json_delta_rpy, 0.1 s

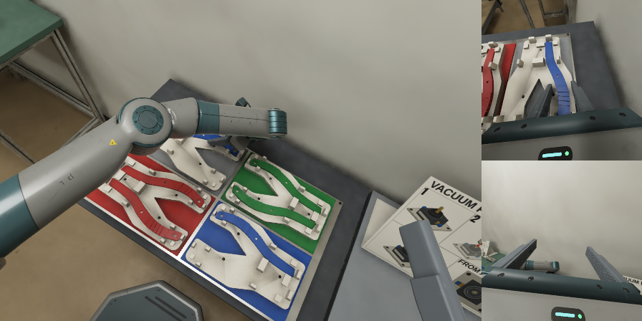R 458 -306 569, 87 50 -7, 47 -85 -24, 128. L 734 124 18, -3 65 -76, 100 5 0, 48. Base. Camera 290 -113 803, 46 14 -88, 49 -86 13

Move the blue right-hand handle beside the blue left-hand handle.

{"left": {"position": {"x": -0.1, "y": 0.6, "z": -0.2}, "rotation": {"roll": 0.1, "pitch": 0.0, "yaw": 0.3}, "grip": 0.06}}
